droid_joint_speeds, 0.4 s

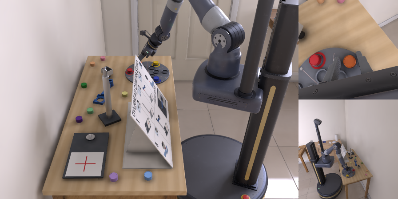R joints 27 60 98 115 22 36, 553 -162 42, 60 8 -80, 13 -99 -1, 40. Torso joints 518. Base. Camera -48 1255 898, 28 -75 -60, -94 -35 0

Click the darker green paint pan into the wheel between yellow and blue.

[-0.27, -0.20, -0.07, -0.63, -0.09, 0.69, 0.63, 0.000, 0.000, 0.000, 0.000]
